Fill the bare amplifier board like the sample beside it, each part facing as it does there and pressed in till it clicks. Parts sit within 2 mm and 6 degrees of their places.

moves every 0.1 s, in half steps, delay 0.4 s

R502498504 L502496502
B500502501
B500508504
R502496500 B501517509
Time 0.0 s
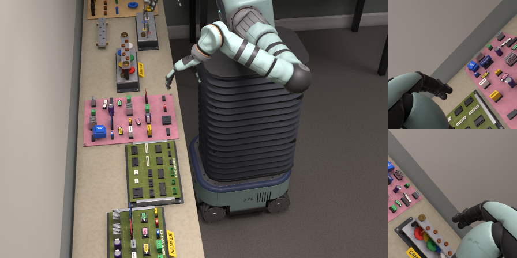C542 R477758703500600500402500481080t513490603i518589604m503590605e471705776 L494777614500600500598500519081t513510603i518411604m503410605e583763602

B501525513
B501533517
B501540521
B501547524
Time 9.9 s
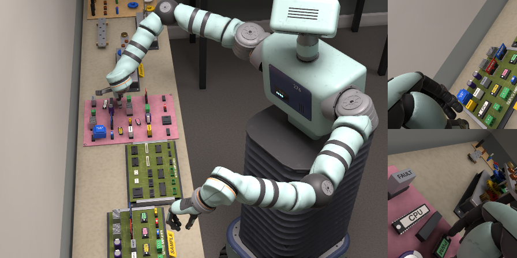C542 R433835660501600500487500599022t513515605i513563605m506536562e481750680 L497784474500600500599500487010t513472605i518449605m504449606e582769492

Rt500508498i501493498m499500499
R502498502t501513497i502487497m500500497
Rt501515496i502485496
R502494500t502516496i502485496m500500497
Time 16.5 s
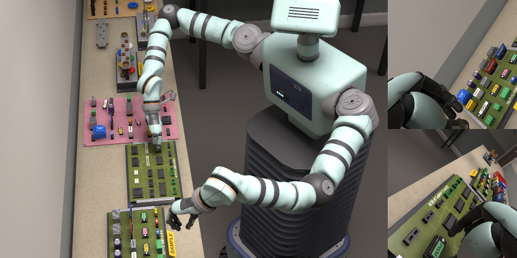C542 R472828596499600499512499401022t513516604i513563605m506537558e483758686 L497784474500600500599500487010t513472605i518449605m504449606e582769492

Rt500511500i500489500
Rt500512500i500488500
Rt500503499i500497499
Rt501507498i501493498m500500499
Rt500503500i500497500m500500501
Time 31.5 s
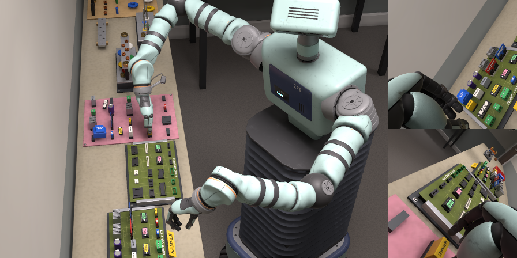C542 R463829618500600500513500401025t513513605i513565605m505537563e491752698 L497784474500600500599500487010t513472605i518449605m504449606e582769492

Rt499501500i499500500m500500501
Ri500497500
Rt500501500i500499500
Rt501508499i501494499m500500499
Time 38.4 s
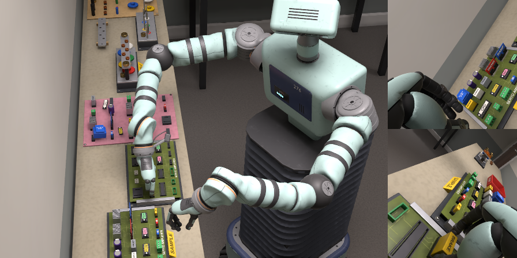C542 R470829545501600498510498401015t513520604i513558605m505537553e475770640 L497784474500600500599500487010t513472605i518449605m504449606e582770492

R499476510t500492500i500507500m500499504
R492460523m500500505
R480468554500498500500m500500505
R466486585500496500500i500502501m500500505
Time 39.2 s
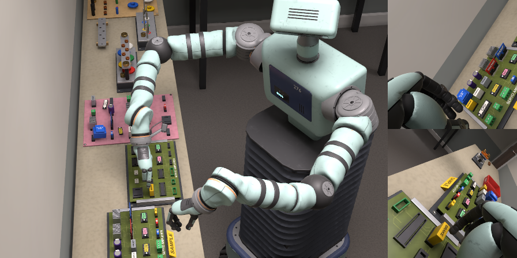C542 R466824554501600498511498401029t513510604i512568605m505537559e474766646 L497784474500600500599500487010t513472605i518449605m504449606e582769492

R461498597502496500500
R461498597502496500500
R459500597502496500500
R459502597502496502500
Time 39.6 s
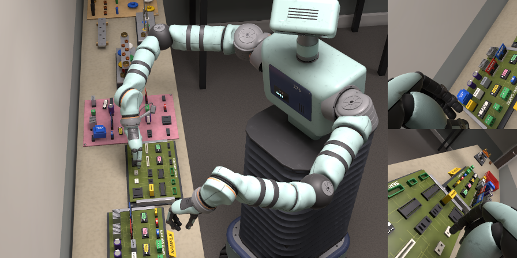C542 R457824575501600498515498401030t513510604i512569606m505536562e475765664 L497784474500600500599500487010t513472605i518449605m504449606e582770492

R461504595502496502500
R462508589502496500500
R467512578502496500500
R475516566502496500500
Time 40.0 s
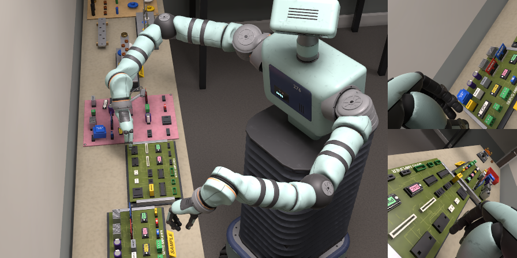C542 R447824597500600499517499402030t513510604i512569606m505536562e479763678 L497784474500600500599500487010t513472605i518449605m504449606e582770492

R483518545
R492520525
R497512510
hold
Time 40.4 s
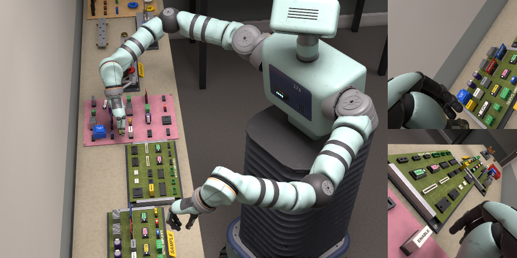C542 R439827616500600500520500402030t513510604i512569606m505536562e483762686 L497784474500600500599500487010t513472605i518449605m504449606e582770492

R504496500
hold
R502498500
R502506500500498502500
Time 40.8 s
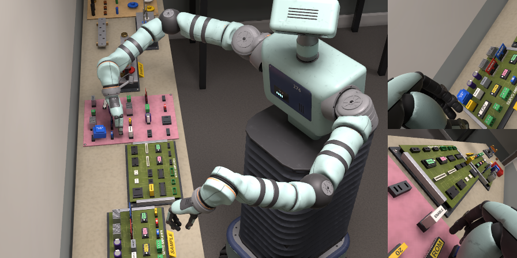C542 R437831621500600500521500402030t513510604i512569606m505536562e483763687 L497784474500600500599500487010t513472605i518449605m504449606e582770492

R502514502500496502500
R502516502500496500500
R504514502t499503501i500498500
R504510500
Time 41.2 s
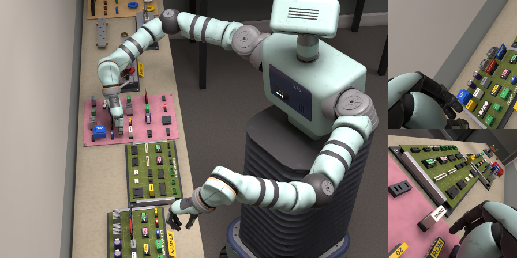C542 R437831621500600500521500402030t513510604i512569606m505536562e483763687 L497784474500600500599500487010t513472605i518449605m504449606e582769492

R502504500t500508500i501494499m500500499
R502500500t500504500i500496500m500501501
Rt500504500i500495500
Rt500504500i500495500
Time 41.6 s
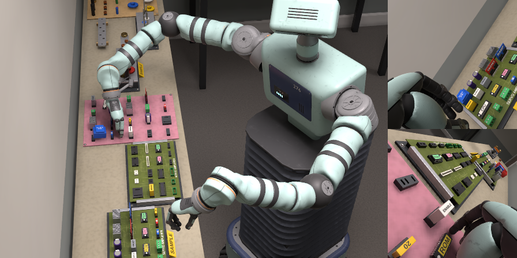C542 R437835621500600500523500403028t513511604i512568606m505536562e483766686 L497784474500600500599500487010t513472605i518449605m504449606e582770492

Ri500494500
Rt500502500i500497500
Rt500507498i501491498m500500498
Rt501513497i502486497m500500497
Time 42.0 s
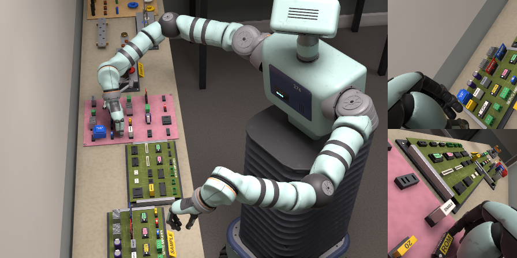C542 R437835621500600500523500403021t513516605i512564606m505537562e483766686 L497784474500600500599500487010t513472605i518449605m504449606e582769492

R502496502t501515496i502484496
R504484502t501515497m500500497
R504470498500496500500
R511452487500480500500m500500497
R520442477500462500500
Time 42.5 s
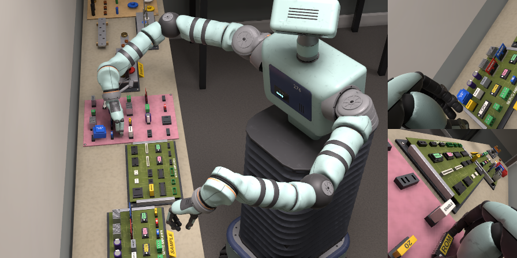C542 R437836621500600500523500403019t513518604i513562605m505537560e483766686 L497784474500600500599500487010t513472605i518449605m504449606e582770492

R528450466500446500500
R533464460500434500500m500500498
R533474458500430500500
R533480458500432500500
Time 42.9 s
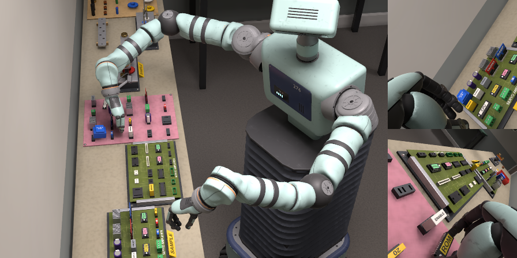C542 R438828619500600500533500406019t513518604i513562605m505537557e482764685 L497784474500600500599500487010t513472605i518449605m504449606e582770492

R533484458500432500500m500500498
R535488457500432500500
R535490457500432498500
R535492457500432500500
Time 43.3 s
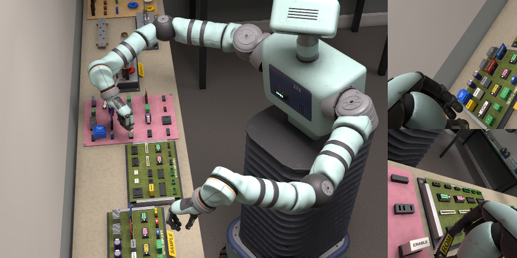C542 R445822610500600500574500433019t513518604i513562605m505537555e478763675 L497784474500600500599500487010t513472605i518449605m504449606e582770492

R533494458500432500500
R533496458500432500500
R535496457500430500500
R535496459500430500500
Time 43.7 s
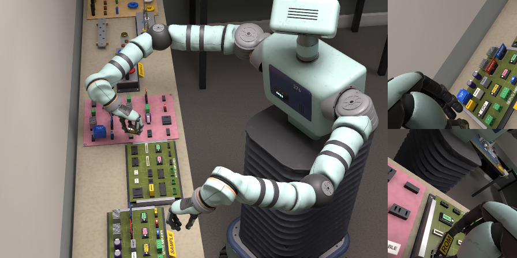C542 R451820601501600500598499479019t513518604i513562605m505537553e474762659 L497784474500600500599500487010t513472605i518449605m504449606e582770492

R533498460500432500500
R533500460500432500500
R533500460500432500500
R533502460498432500500
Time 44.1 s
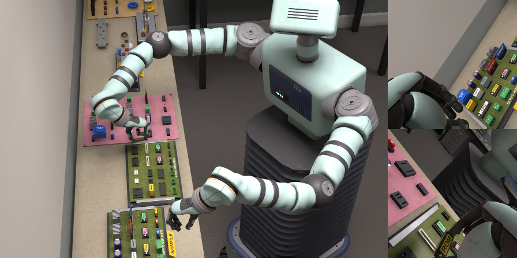C542 R458819591501600500595499531019t513518604i513562605m505537553e474758643 L497784474500600500599500487010t513472605i518449605m504449606e582770492

R533504460498432500500
R533504462500432500500
R533506462500432500500
R531510462500436500500
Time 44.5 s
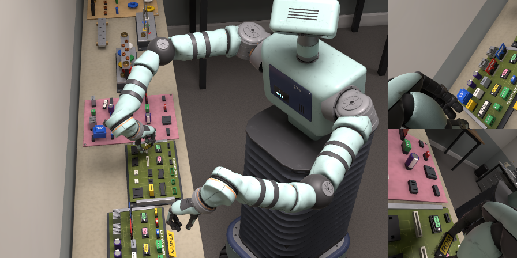C542 R465820582501600501567499575019t513518604i513562605m505537553e477754627 L497784474500600500599500487010t513472605i518449605m504449606e582770492

R528516468498444500500
R522520474498454500500
R515524483500468500500
R511526491500482500500
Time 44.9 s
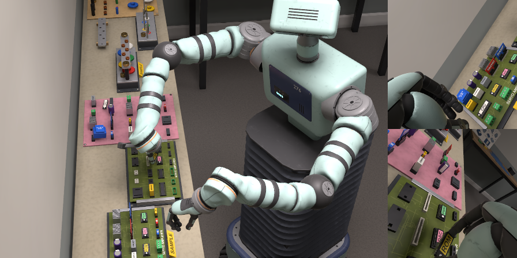C542 R472822573501600501520499598019t513518604i513562605m505537553e483751615 L497784474500600500599500487010t513472605i518449605m504449606e582770492

R506516498498492500500
Rt502515497m500501499
hold
hold
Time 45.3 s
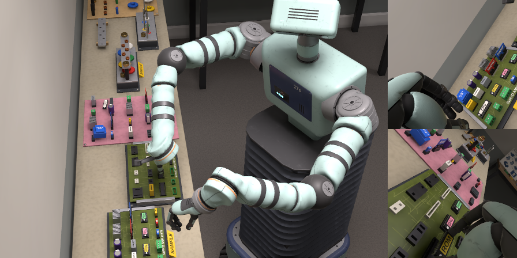C542 R476827567501600501489499599019t513518604i513562605m505537553e487751609 L497784474500600500599500487010t513472605i518449605m504449606e582770492

hold
R502502502500498500500
R502508502500498498500
R502508504
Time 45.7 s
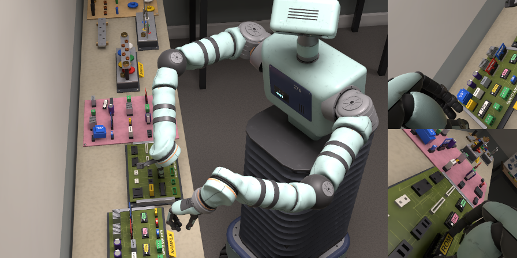C542 R476829567501600501487499599019t513518604i513562605m505538553e487753608 L497784474500600500599500487010t513472605i518449605m504449606e582770492

R500506504
R500504504
R502504504
R502502502
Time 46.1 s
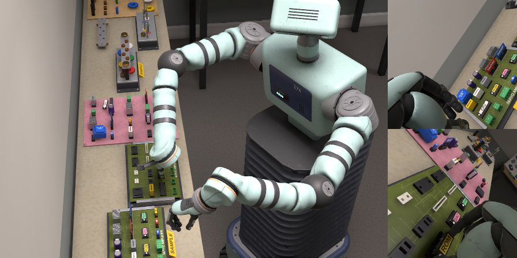C542 R476830566501600501486499599019t513518604i513562605m505538553e487753608 L497784474500600500599500487010t513472605i518449605m504449606e582770492

hold
hold
Rt500512498i501489498
Rt500504499i500496499
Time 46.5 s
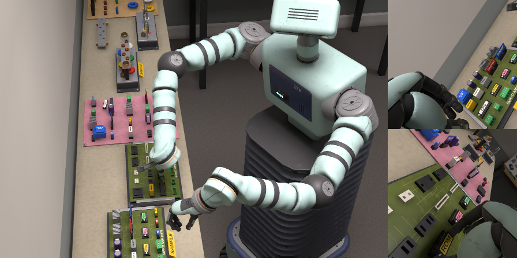C542 R476832567501600501487499599019t513518604i513562605m505538553e487755608 L497784474500600500599500487010t513472605i518449605m504449606e582770492

Rt500499500i500501500
Rt500499500i500501500
Rt500498500i500501500
Rt500498500i500502500
Rt500496500i500503500
Rt500497500i500503500
R500494504
R500482504i501500500m500499504
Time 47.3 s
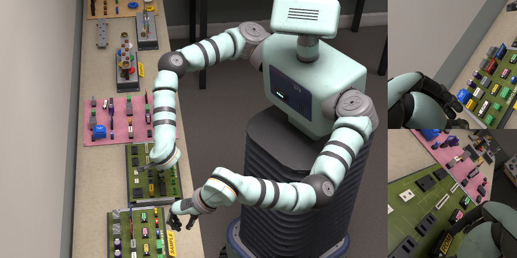C542 R476832567501600501487499599022t513516604i513564605m505538553e487755608 L497784474500600500599500487010t513472605i518449605m504449606e582770492

R502472502i500499500m500500505
R502480504500500502500m500500505
R500492504498502502500m500500505
Rm500499504
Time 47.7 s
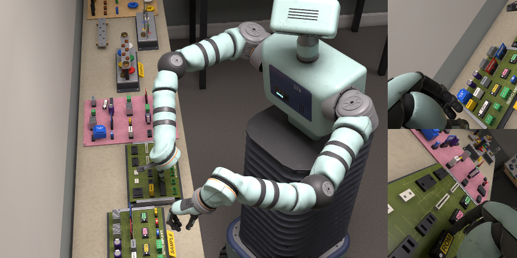C542 R476832567501600501487499599027t513513604i512567605m505538553e487755608 L497784474500600500599500487010t513472605i518449605m504449606e582770492

Rm500499504
Rt499503500i500497500
Rt499508500i500492500
Rt499512500i500488500
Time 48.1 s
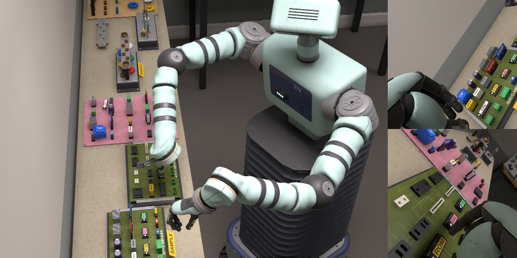C542 R476828567500600500487500599026t513513604i513566605m505538558e487752609 L497784474500600500599500487010t513472605i518449605m504449606e582770492

Rt500503500i500496500
Rt501505499i501495499m500500499
Rt500501500i500498500m499500500
Rt500504500i500497500
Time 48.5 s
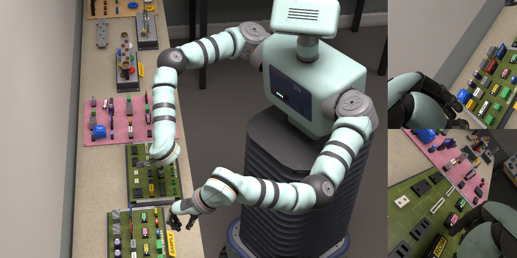C542 R476828567501600500487500599022t513515604i513563605m505536562e486752609 L497784474500600500599500487010t513472605i518449605m504449606e582770492

Ri500497500m500500501
Ri500498500
Rt501506499i501494499m500500499
Rt500501500i500501500m500501500
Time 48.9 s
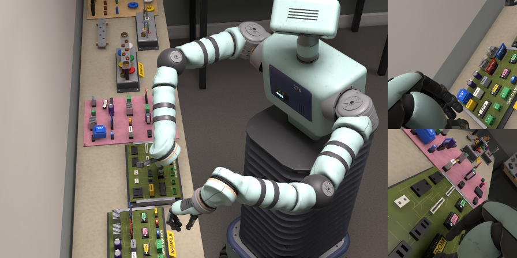C542 R476828567501600500487500599011t513522604i513555605m505536562e486752609 L497784474500600500599500487010t513472605i518449605m504449606e582770492

Rt500504499i500497499m500500499
Rt500498501i499503501m500500501
R500502504t500502500i500498500m500499500
R500508504t501506498i501494498m500500498
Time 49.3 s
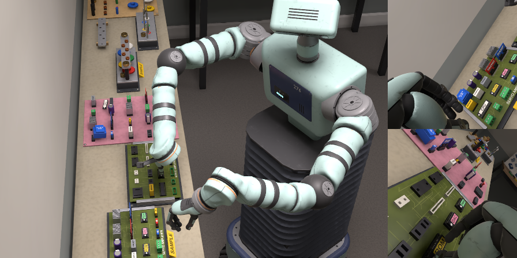C542 R476828567501600500487500599004t513527604i514551605m505536562e486752609 L497784474500600500599500487010t513472605i518449605m504449606e582770492

R502514502t500499500i500501500m500501500
R502518502m500500501
R500522504t499495502i499505502
R500526504t499494502i499506502
Rt499498501i499503501
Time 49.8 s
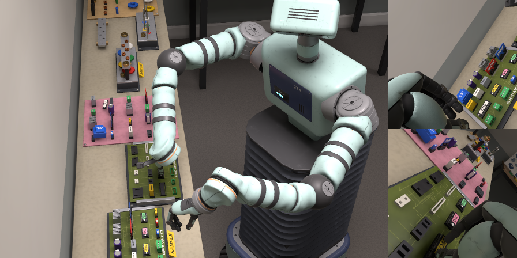C542 R476830567501600500487500599002t513529604i513550604m505536562e486753609 L497784474500600500599500487010t513472605i518449605m504449606e582770492

Rt500503499i500498499m500500498
Rt500504499i500497499m500500497
Rt500505499i500495499
R500522506t500506499m500500498
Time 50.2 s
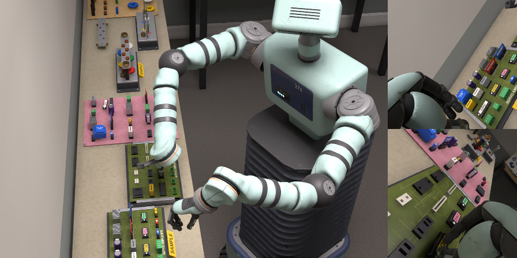C542 R476830567500600499488501599000t514530603i514549604m505536562e487754608 L498784474500600500599500487010t513472605i518449605m504449606e582769492

R500508506t500502500i500498500m500500499
R501492508502498498500t500497501i500504501m500500502
R492476527502488500500t499487501i499515502m500500502
R483464547500476500500t499486501m500500502
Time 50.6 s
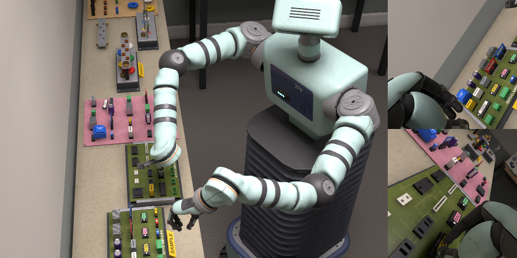C542 R476830566500600499488501599000t513530603i514549604m505536560e487754608 L497784474500600500599500487010t513472605i518449605m504449606e582770492

R475468572500464500500m500500502
R466478593500452500500m500500501
R461486601500446500500
R459492599502446500500
